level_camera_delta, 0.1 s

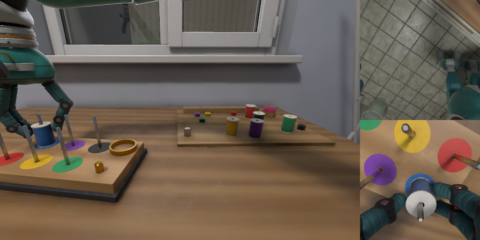R -281 123 301, 0 100 0, -93 0 -37, 29, tips 0 -24 145, 12 22 146, -12 22 147. L -467 -287 -78, 0 100 0, 83 0 56, 126, tips 0 75 145, 12 -74 147, -12 -74 147. Base. Head -34 20. Camera 193, 0 34 94, 100 0 0

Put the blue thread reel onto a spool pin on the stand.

R500500500500500500509t500496500i500505500m500505500 B500500500 E500500
